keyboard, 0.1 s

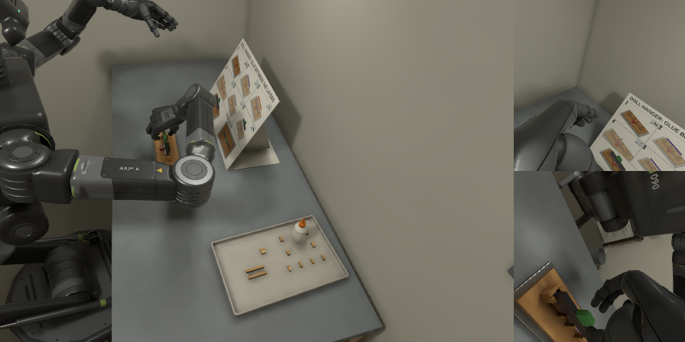R -239 732 865, -17 86 47, -94 0 -35, 26, tips 15 26 125, 24 67 126, 7 67 125, -10 40 66, -21 39 60. L -257 488 1116, 74 61 -29, -31 -7 -95, 96, tips 15 12 123, 21 -106 124, 4 -106 125, -13 -107 122, -28 -104 102. Base. Camera 818, 7 71 70, 100 -9 0

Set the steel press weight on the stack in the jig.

R> r2
